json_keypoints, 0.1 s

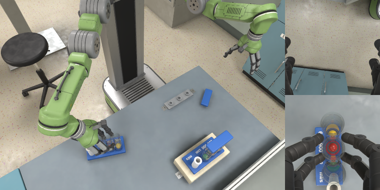R 540 -484 100, 21 45 -87, 91 -41 1, 26, tips 19 -21 145, 18 22 146, -18 21 146, -18 -20 146. L 574 239 97, 3 -2 -100, -100 -7 -3, 126, tips 18 74 147, 18 -74 147, -18 -74 147, -18 74 147. Camera 863 -557 867, -45 33 -83, 59 81 0
{"right": {"points": [514.3, -537.0, 204.5, 518.6, -474.0, 99.8, 560.8, -493.2, 100.3], "thumb": [18.6, -20.5, 145.4], "index": [18.4, 21.8, 145.9], "middle": [-18.4, 21.0, 145.9], "ring": [-18.4, -20.4, 146.0]}, "left": {"points": [570.2, 241.6, 217.0, 500.8, 234.0, 95.0, 646.6, 243.7, 99.1], "thumb": [18.4, 74.0, 146.6], "index": [18.4, -74.1, 146.5], "middle": [-18.4, -74.1, 146.5], "ring": [-18.4, 74.1, 146.5]}}

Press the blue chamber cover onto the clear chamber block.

{"right": {"points": [514.0, -536.9, 204.9, 516.8, -473.2, 100.2, 562.2, -493.8, 100.8], "thumb": [18.6, -23.1, 146.4], "index": [18.4, 23.1, 146.0], "middle": [-18.4, 22.7, 145.9], "ring": [-18.4, -22.3, 146.0]}, "left": {"points": [569.9, 242.0, 217.0, 500.5, 234.2, 95.1, 646.2, 243.9, 99.1]}}
